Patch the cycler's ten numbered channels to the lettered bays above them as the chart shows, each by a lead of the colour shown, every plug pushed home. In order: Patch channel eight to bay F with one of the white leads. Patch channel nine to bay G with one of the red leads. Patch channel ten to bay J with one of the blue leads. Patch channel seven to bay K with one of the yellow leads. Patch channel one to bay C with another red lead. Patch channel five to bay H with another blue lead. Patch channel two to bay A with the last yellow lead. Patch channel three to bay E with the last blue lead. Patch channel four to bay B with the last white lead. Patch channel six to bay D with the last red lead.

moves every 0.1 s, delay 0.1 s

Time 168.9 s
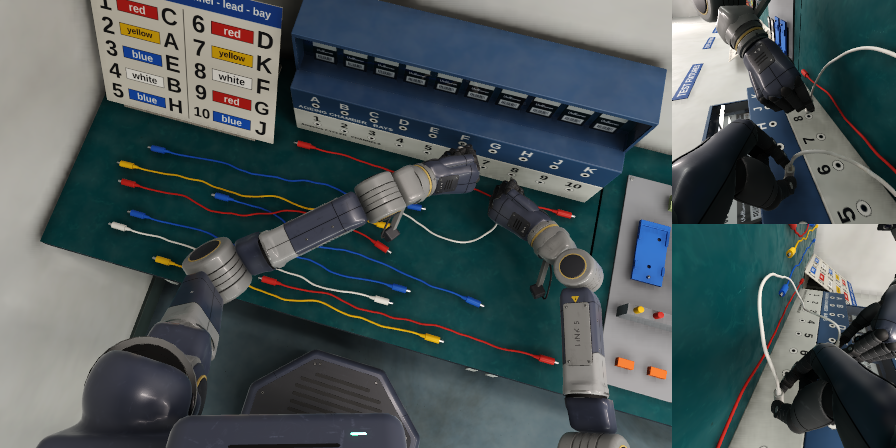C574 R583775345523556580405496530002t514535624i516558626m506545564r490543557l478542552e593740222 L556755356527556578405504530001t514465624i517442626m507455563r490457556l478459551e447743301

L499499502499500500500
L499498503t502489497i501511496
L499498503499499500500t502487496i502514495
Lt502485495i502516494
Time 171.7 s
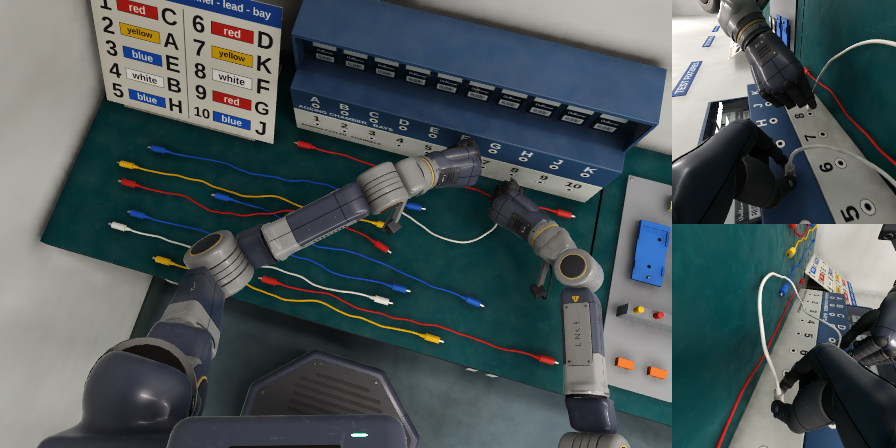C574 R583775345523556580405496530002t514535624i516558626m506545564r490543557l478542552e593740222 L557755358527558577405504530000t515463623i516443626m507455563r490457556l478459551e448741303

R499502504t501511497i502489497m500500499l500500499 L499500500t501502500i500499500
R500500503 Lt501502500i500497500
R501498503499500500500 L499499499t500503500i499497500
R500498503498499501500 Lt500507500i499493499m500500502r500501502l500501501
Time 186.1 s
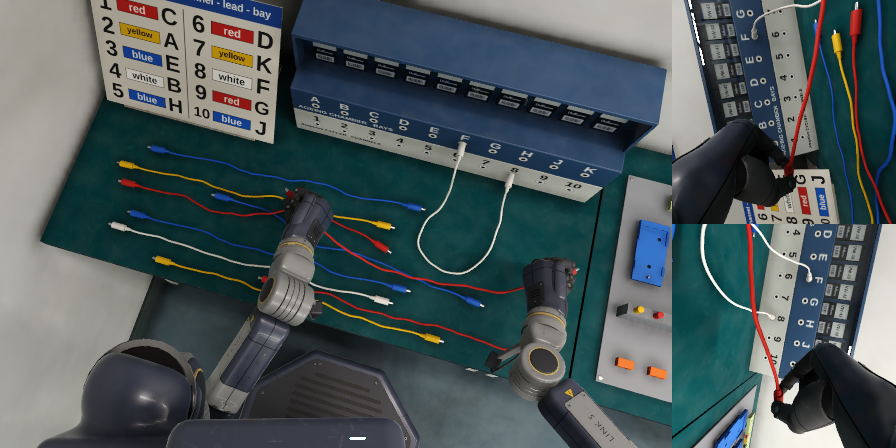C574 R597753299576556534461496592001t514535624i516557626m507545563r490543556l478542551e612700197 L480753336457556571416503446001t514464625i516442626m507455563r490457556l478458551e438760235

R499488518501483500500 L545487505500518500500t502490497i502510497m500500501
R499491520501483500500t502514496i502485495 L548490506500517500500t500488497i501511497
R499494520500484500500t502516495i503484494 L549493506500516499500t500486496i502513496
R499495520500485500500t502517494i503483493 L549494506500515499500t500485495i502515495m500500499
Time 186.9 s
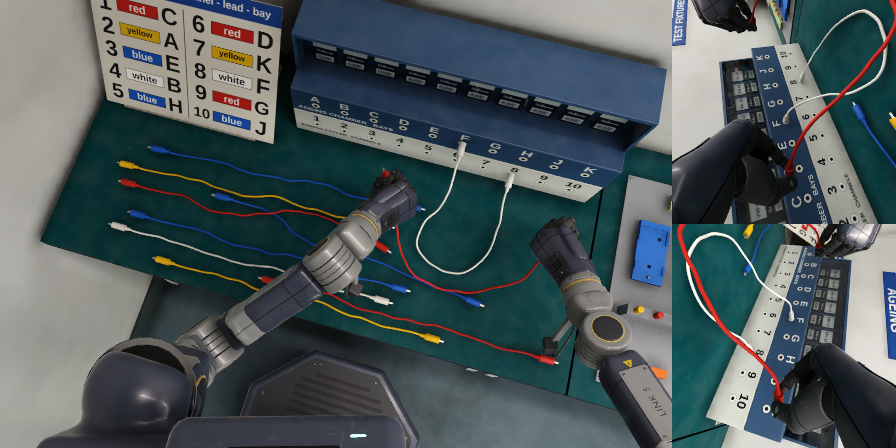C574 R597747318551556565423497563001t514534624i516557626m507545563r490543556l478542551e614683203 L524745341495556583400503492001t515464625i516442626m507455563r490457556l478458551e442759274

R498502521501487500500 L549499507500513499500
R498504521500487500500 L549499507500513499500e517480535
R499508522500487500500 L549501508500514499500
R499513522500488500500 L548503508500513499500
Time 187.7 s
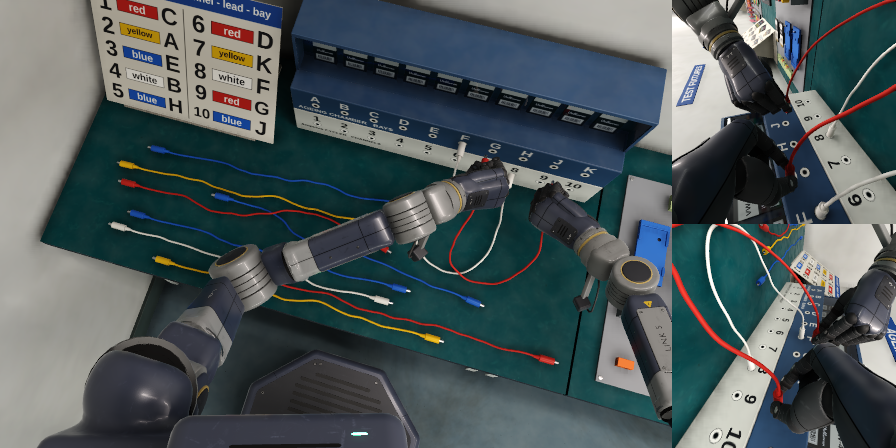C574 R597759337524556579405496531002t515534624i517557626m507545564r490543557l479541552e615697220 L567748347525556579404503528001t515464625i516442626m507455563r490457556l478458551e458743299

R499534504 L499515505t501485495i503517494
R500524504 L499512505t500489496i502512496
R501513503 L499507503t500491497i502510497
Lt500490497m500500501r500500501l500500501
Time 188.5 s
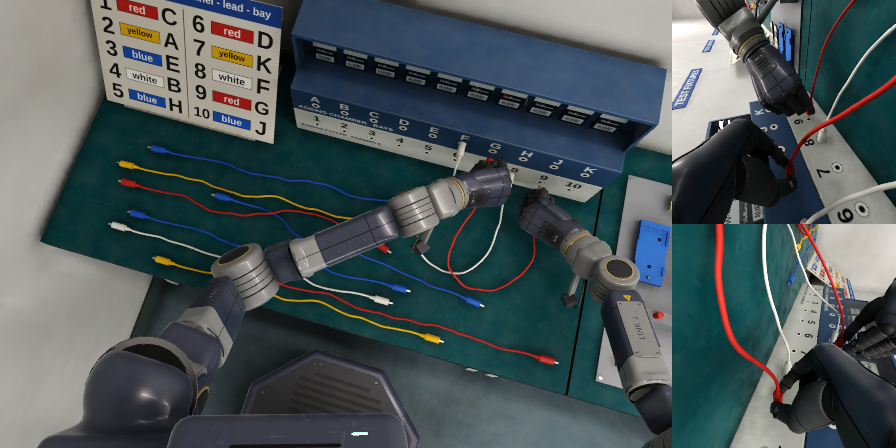C574 R597775341523556580405496530002t515534624i517557626m507545564r490543557l479541552e612711225 L569755349527556578405503530002t514465625i516442627m507455564r490457557l478458551e458743298

hold
Re498506499
Re495515494
Re493520493
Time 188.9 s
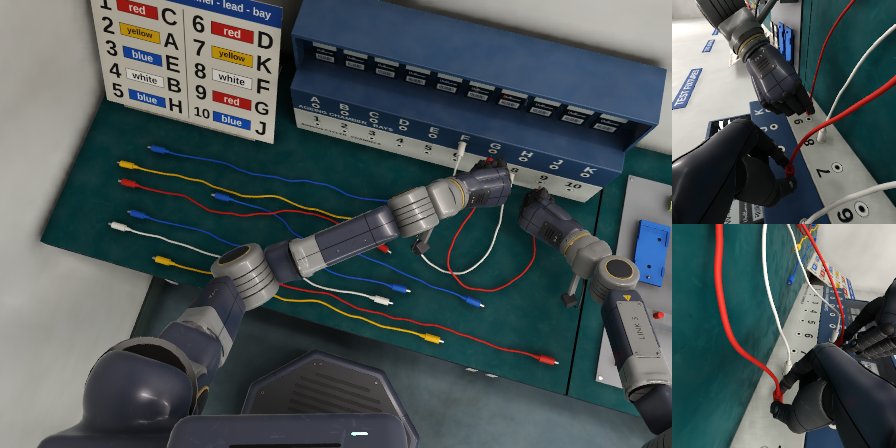C574 R597775341523556579405496530002t515534624i517557626m507545564r490543557l479541552e612711224 L569755349527556578405503530002t514465625i516442627m507455564r490457557l478458552e458743298

Re492520494
Re491521495
Re489523495
Re487524496
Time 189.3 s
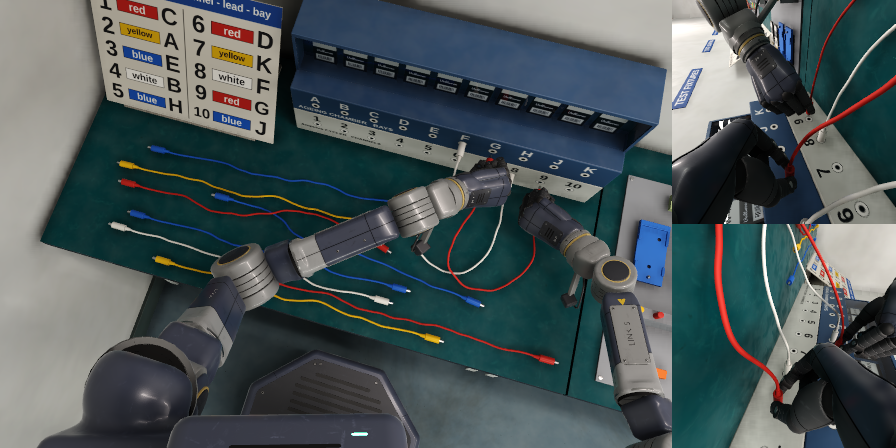C574 R597775341523556579405496530002t515534624i517557626m507545564r490543557l479541552e608720221 L569755349527556578405503530002t514465625i516442627m507455564r490457557l478458552e458743298

Re486524497
Re484524498
Re482525500
R499498500e480525502
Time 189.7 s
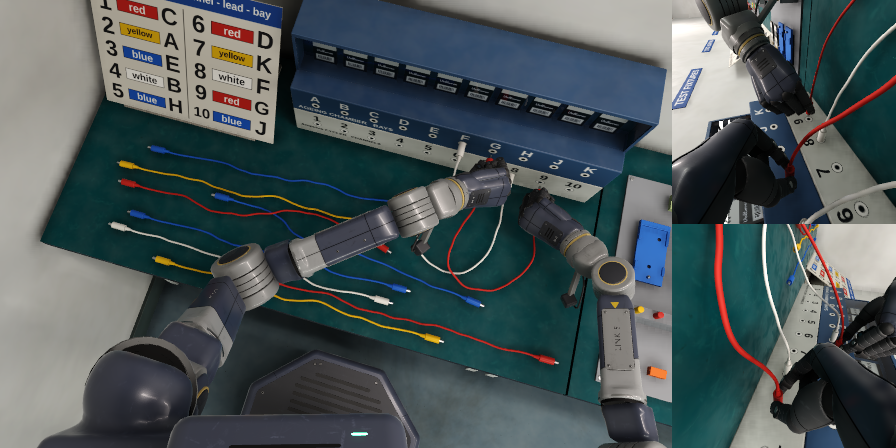C574 R597775341523556580405496530002t515534624i517557626m507545564r490543557l479541552e602731219 L569755349527556578405503530002t514465625i516442627m507455564r490457557l478458552e458743298

Re479524503
Re478523505
Re477521507
Re476519508
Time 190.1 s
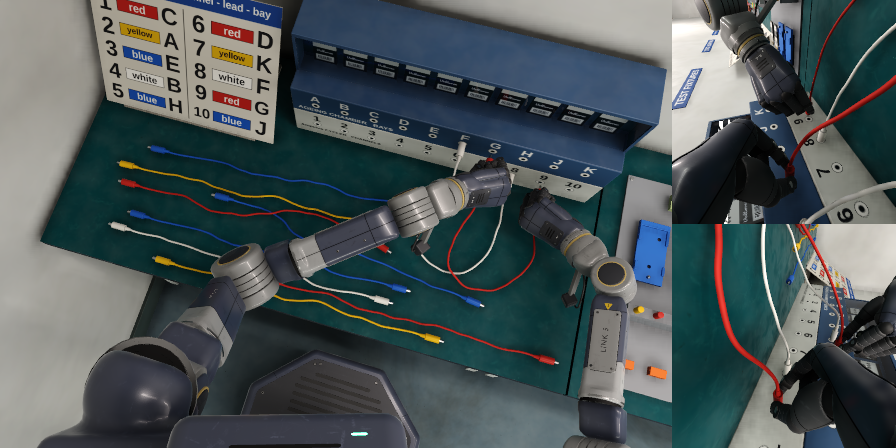C574 R597775341523556579405496530002t515534624i517557626m507545564r490543557l479541552e593742220 L569755349527556578405503530002t514465625i516442627m507455564r490457557l478458552e458743298

Re476518510
Re476516511
Re477513512
Rt502510497i500492498r500499500e478511512
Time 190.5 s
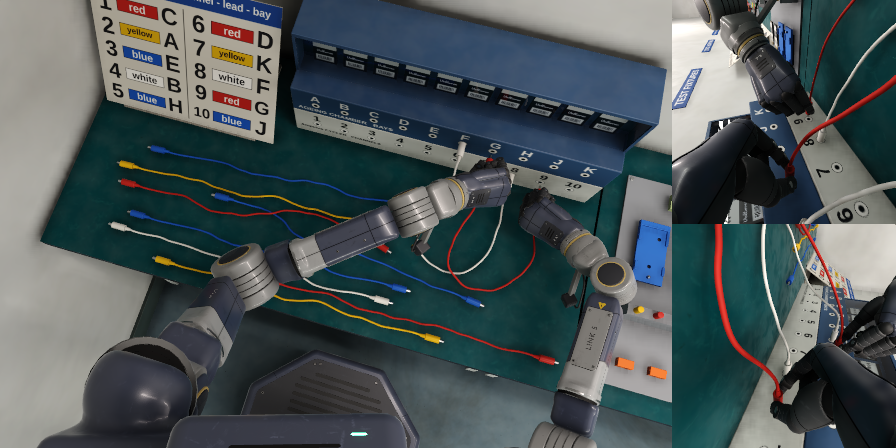C574 R597775341523556580405496530002t515534624i517557626m507545564r490543557l479541552e582750224 L569755349527556578405503530002t514465625i516442627m507455564r490457557l478458552e458743298

Re479510513 Lt502489497
R499499499e481508513
Re488504509
hold
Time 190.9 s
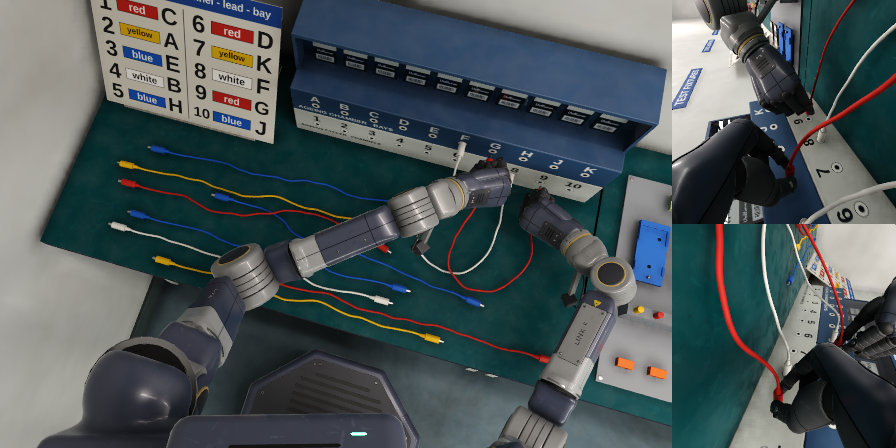C574 R597775341523556580405496530002t515534624i516558627m507545564r490542557l479541552e573754230 L569755349527556578405503530001t514465625i516442627m507455564r490457557l478458552e458743298

hold
hold
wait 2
Rt501508498 L501500501t502487496i501513496
L503500503
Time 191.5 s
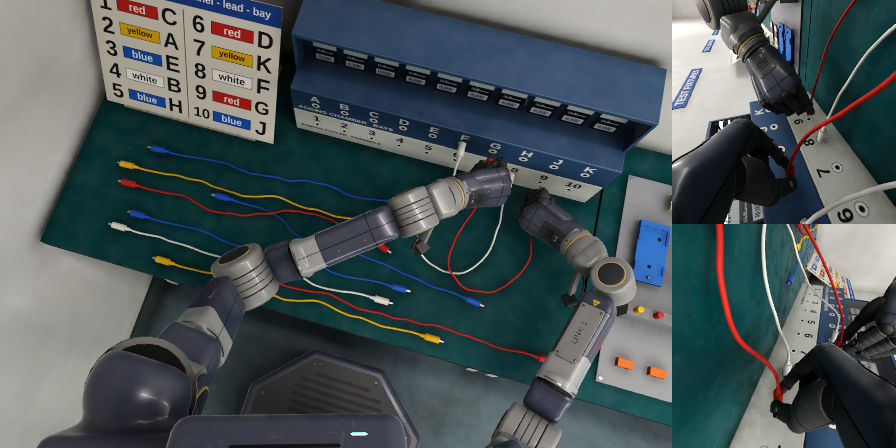C574 R597775341523556579405496530002t515534624i516558627m507545564r490542557l479541552e572755230 L569755349527556578405503530001t514465625i516442627m507455564r490457557l478458552e458743298

L502499504m500500499r500500499
L500499503
L499499503500501500500
L499499502
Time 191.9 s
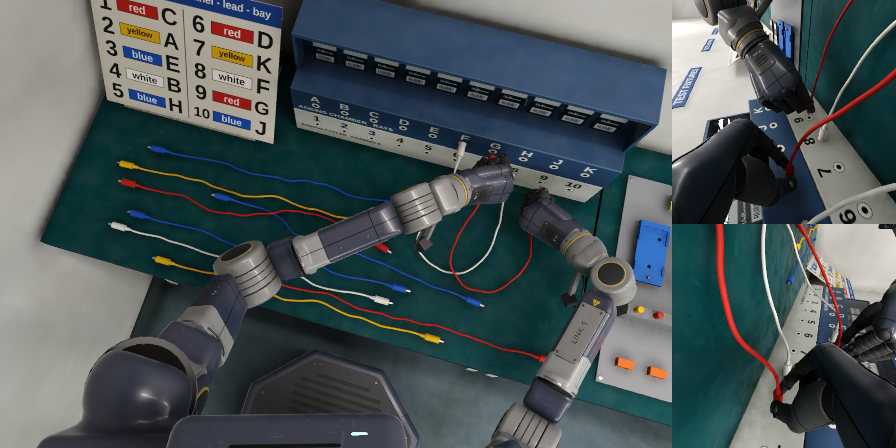C574 R597775341523556579405496530002t515534624i516557627m507545564r490542557l479541552e572755230 L570755351527556578405503530001t514465625i516442627m507455563r490457556l478458552e460742299

L499499502500502499500
L499499503t502484495i503515495l500500499
L498499504501502500500t502482494i503518493
Lt502480493i504520492
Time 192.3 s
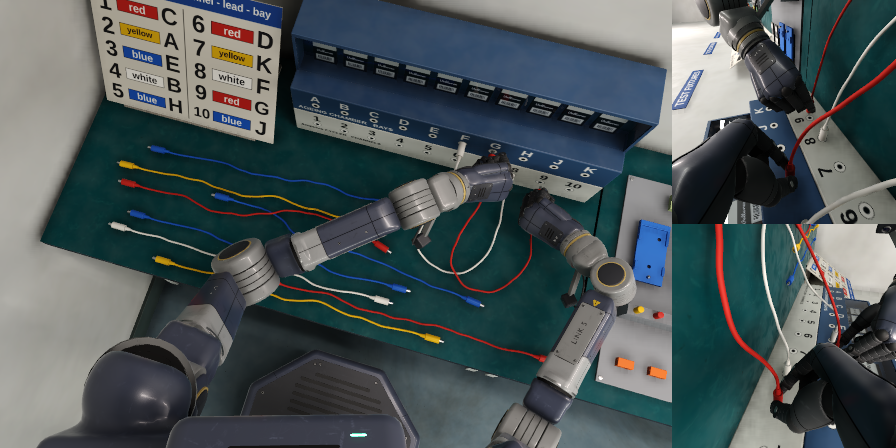C574 R597775340523556579405496530002t515534624i516557627m507545564r490542557l479541552e572754230 L570755352529556578406504533001t515465625i516442627m507455563r490457556l478458551e459741300

L498499503t502478492i504522491
Lt502475490i504524489
Li503525489
Rt500509498i502491497
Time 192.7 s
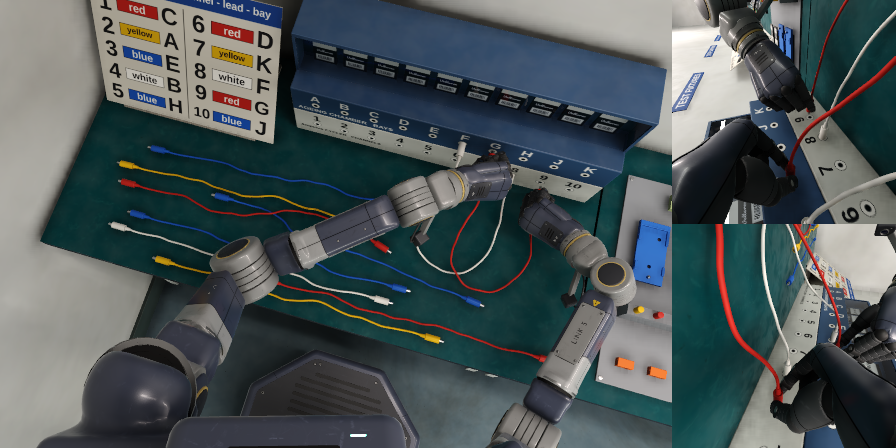C574 R597775340523556579405496530002t515534624i516557627m507545564r490542557l479541552e572754230 L570755352530556578406503534001t516465625i516443626m507455563r490457556l478458551e459741301

Lt501475490
Lt502471487i506528487
L499499503t503466483i507533482
Lt503465483i507534482
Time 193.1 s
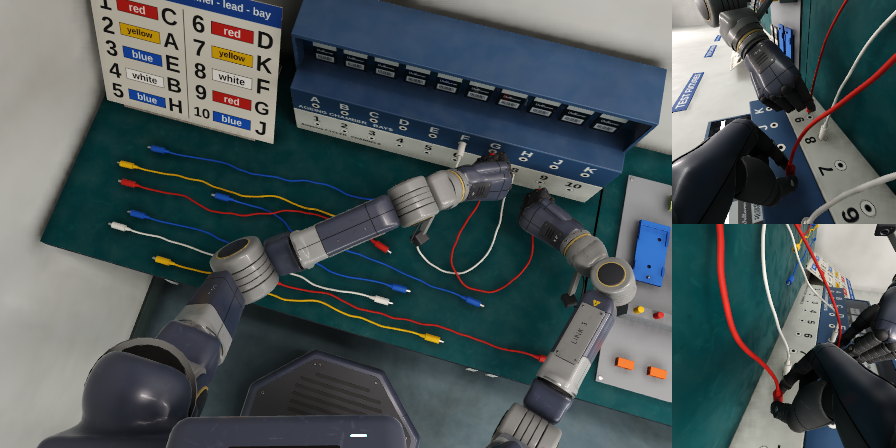C574 R597775340523556579405496530002t514534625i517557626m507545564r490542557l479541552e572754230 L570755352530556578406503534000t516464625i516443626m507455563r490457556l478458551e459741301

L499499505i507534481
L498499506
L498499507
L498499509
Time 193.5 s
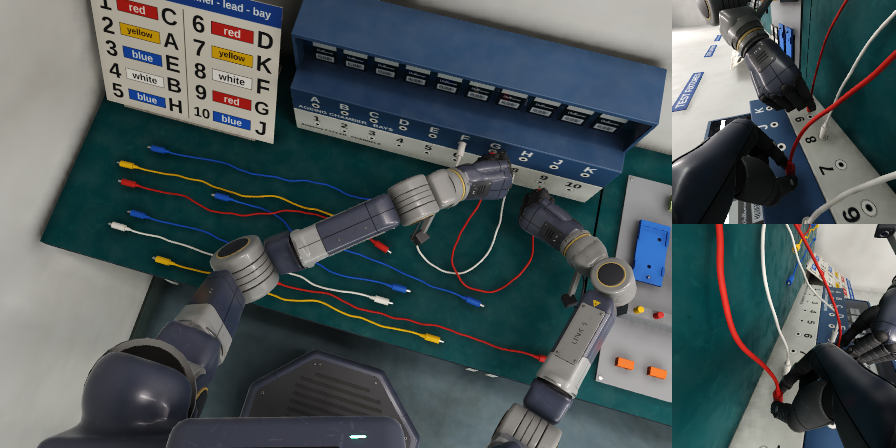C574 R597775340523556579405496530002t514534625i517557626m507545564r490542557l479541552e572754230 L570755353530556577406504534000t516464625i516443626m507455563r490457556l478458551e459740301

L498499510
L498499510
L498499511
Lt501466483i507535481
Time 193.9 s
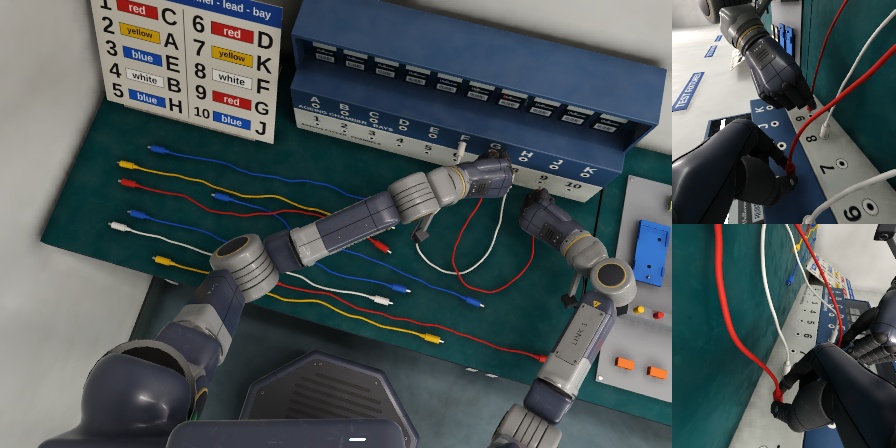C574 R597774340523556580405496530002t514534625i517557626m507545564r490542557l479541552e572754230 L571754353530556577406504534000t517464625i516443626m507455563r490457556l478458551e459739302

L498500506
L497499502
hold
hold
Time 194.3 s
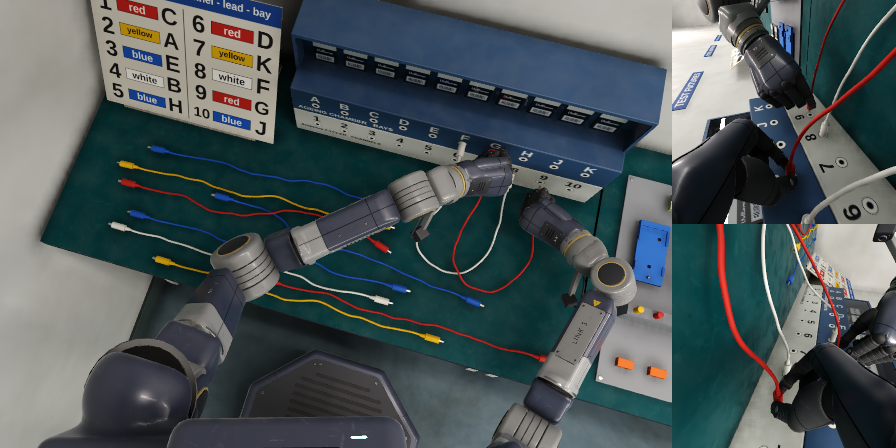C574 R597775341523556579405496530002t514534625i517557626m507545564r490542557l479541552e572754230 L571755354530556577406504534000t516463624i516443626m507455563r490457556l478458551e459740302

hold
R499500501t502512496i501490496 L498499502t500482494i503519493
R499500503i501489496m500500499r500501499 L499499501t500501500i500501500
R499499504l500501499 L499499501t500502500i500499500
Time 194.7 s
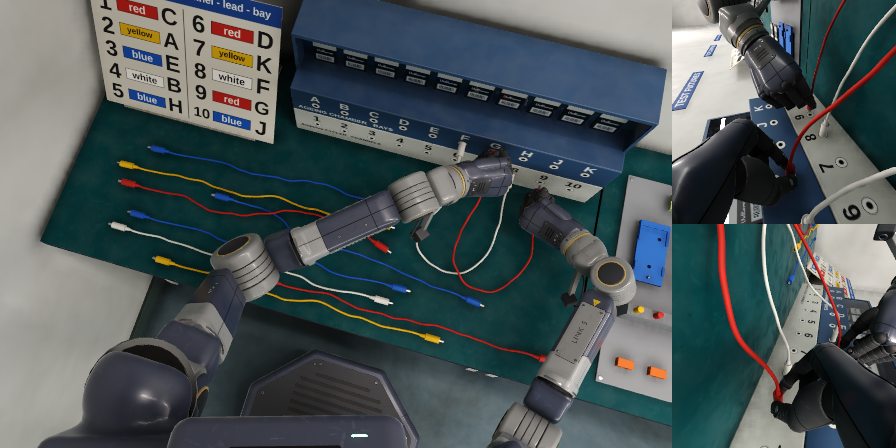C574 R597775341523556579405496530001t514535625i516557626m507545564r490542557l479541552e572754231 L571755354530556577406504534000t516464625i516442626m507455563r490457556l478458551e459740302

R499499504 L499500500t500502500i500498500
R500500503 L499499499t500503499i500497499
R500499502 Lt500507500i499493499m500500502r500501502l500501501
R500498501501499499500 L498498498t499508500i499491499m500503504r500503503l501503503
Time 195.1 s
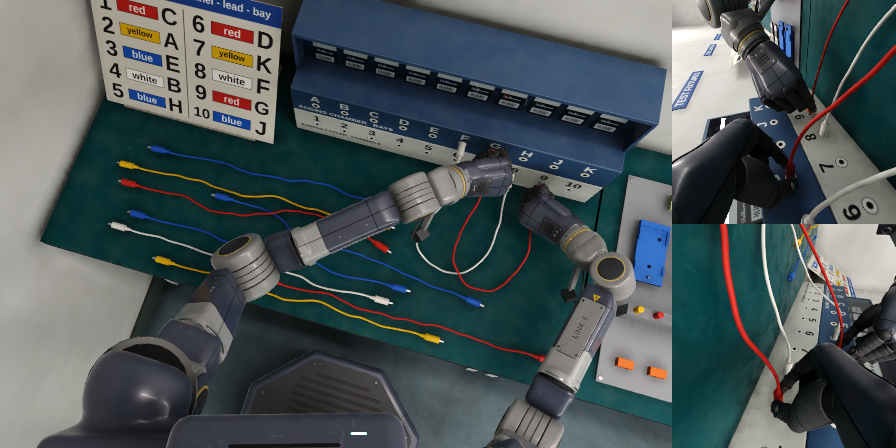C574 R597775343523556579405496530001t514535624i516557626m507545563r490543556l478542551e573754232 L571755354530555578406503534005t516467624i516440626m507455563r490457556l478458551e459740302

R500498502t502513496i502487496 L498498497t499505500i499494499m499500505r500502506l501501504
R500499502t502515495i503485495 Li500498500m500502505r500501504l501501503
R501499502500500500500t502517494i503482494 L499499498i500501500m499500507l501500506
Rt502519492i503480492 Lt500499500r500499504
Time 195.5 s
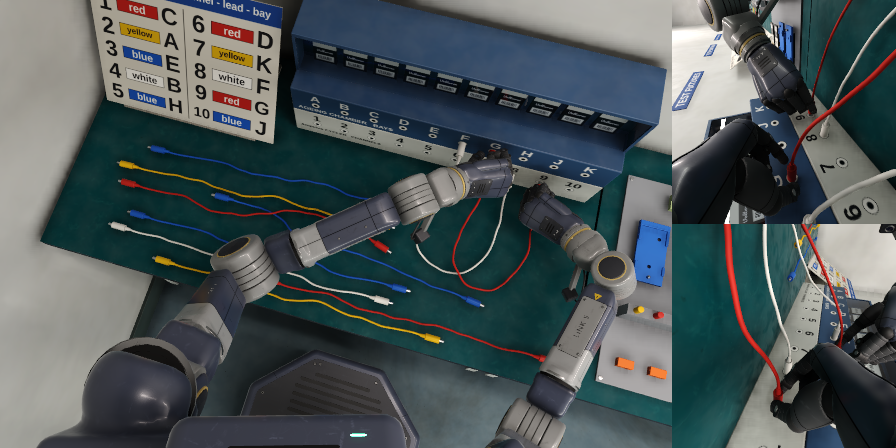C574 R598775343523556580404497529001t515535624i516557626m507545563r490543556l478542551e573753232 L570754353530555578406503534014t515473624i515432625m507457568r490460561l478460555e459740301

Rt502521492i503478491 Lm500499504
Rt502523490i504476489 Lr500500502
Rt502523491 Lm500499501r500500502
Ri502476489 Lr500501501
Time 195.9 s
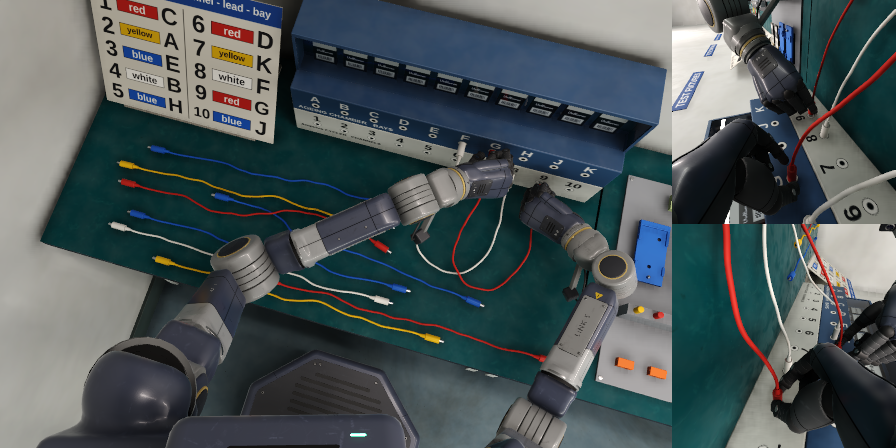C574 R598775343522556580404497529000t515536624i519557626m507545563r490543556l478542551e574753233 L570754353530555578406503534013t515473624i515433625m507457573r490459565l479461559e459740301

R499499501t504522491
Lm500500501
hold
Rt507528487i503472485
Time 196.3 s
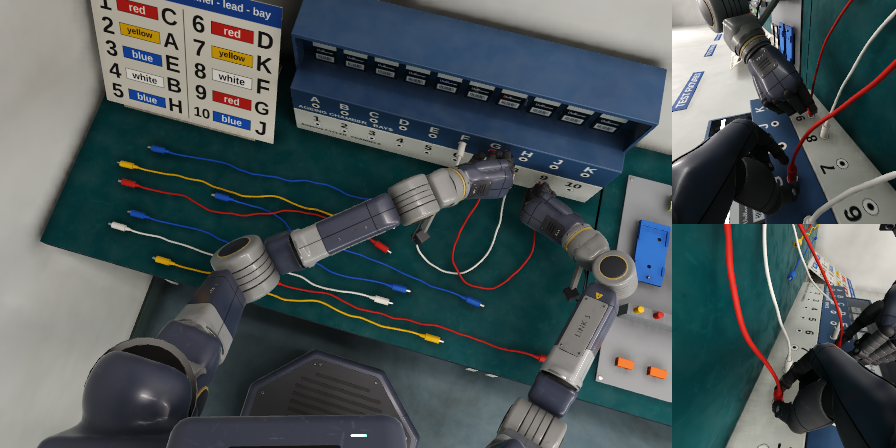C574 R598775343523556580404497529000t513536624i518556626m507545563r490543556l478542551e574753232 L571754353530555578406503534013t515473624i515433625m506456574r490460566l479461559e459740301

R500499502t507532485i504468483
R500499503t508533484i505467482
R501498504
R502498505
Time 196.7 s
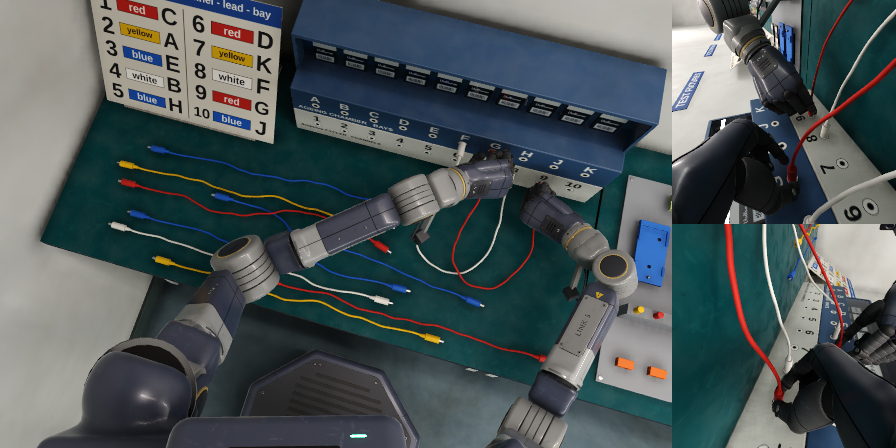C574 R598775344522556580404497529000t513536624i517556626m507545563r490543556l478542551e574753233 L570754353530555578406503534013t515473624i515433625m506456574r490460566l479461559e459740301

R503498506
R504498507
R505498507
R505498508
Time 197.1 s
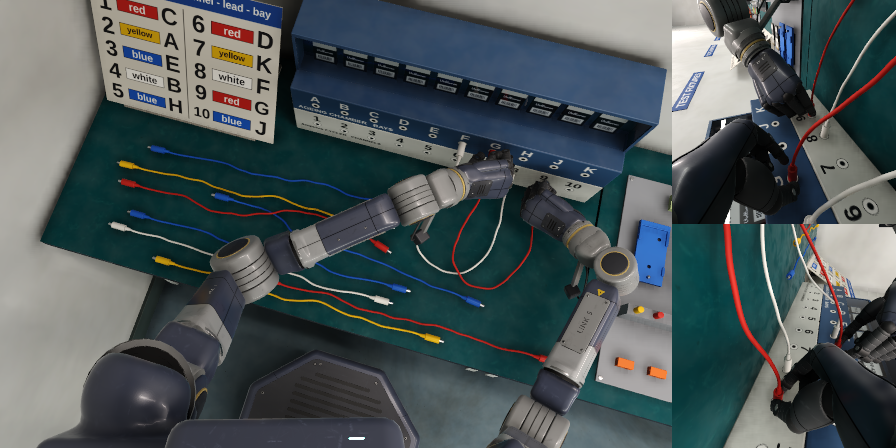C574 R598775345522556580404496529000t516536624i516557626m507545563r490543556l478542551e575752234 L570754353530555578406504534013t515473624i515433625m506456574r490460566l479461559e459740301

R505499507
hold
R504498502
R503499501t503532484
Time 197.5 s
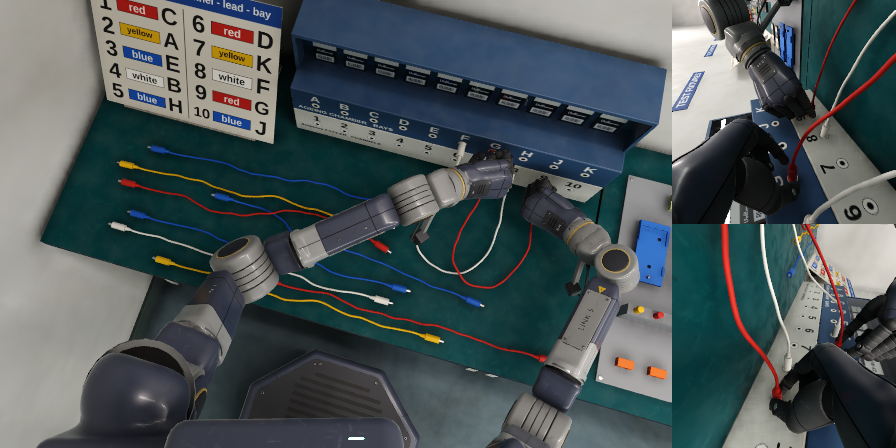C574 R598775345521556580404496528000t517536624i516556626m507545563r490543556l478542551e576752235 L570754353530555578406504534013t515473624i515433625m506456574r490460566l479461559e459740301

hold
hold
hold
R503498502t502532484e506497499
Re514494495
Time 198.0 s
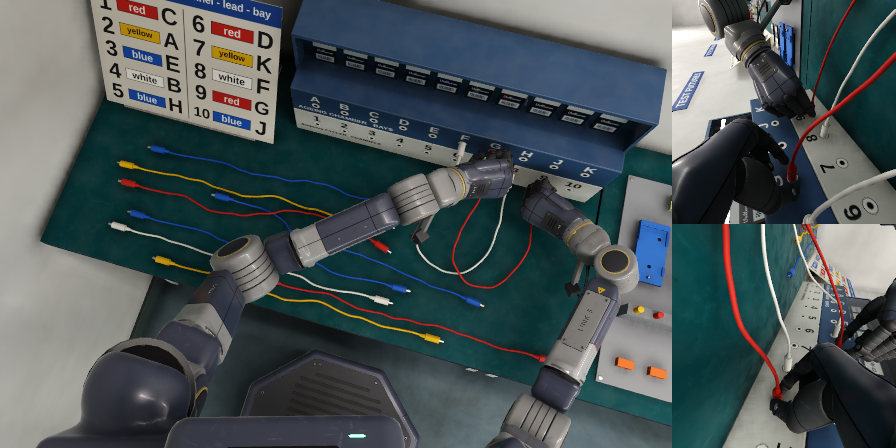C574 R598775345522556580404496528000t517536624i516556626m507545563r490543556l478542551e575752234 L570754353530555578406503534013t515473624i515433625m506456574r490460566l479461559e459740301

Re518491492
Re520489492
Re520488493
Re520487494
